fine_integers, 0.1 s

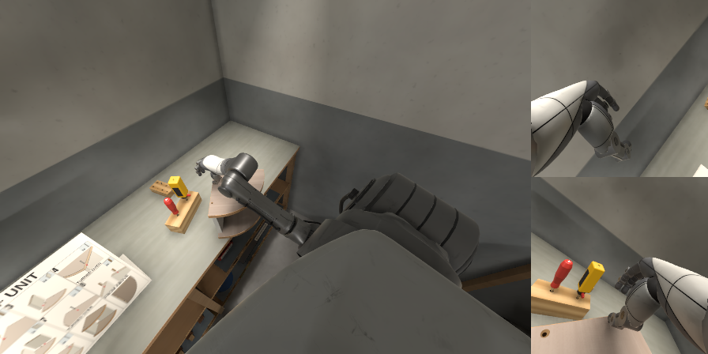R 629 -209 245, 40 11 -91, 88 25 41, 48, tips 13 19 134, 25 83 135, 6 83 135, -11 83 131. L 692 254 467, 42 13 -90, -91 9 -41, 42, tips 12 -11 131, 16 -91 132, 7 -47 80, -11 -44 71. Base. Head -43 49. Camera 113 -52 806, 48 -44 -75, -68 -74 0
62907,-20873,24454,17164,22701,4900,4800,1336,1868,13380,2499,8275,13521,638,8300,13523,-1137,8338,13119,69190,25447,46670,-18613,19794,-2756,4203,1234,-1071,13088,1622,-9103,13193,683,-4686,8024,-1082,-4362,7107,0,0,0,-7423,8532

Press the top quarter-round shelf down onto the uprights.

62931,-20893,24316,17157,22696,4902,4838,1291,1814,13377,2431,8303,13541,634,8226,13514,-1163,8334,13120,69181,25437,46683,-18611,19795,-2754,4219,1210,-1065,13085,1566,-9114,13147,680,-4740,7989,-1080,-4354,7073,2,1,-1,-7410,8534
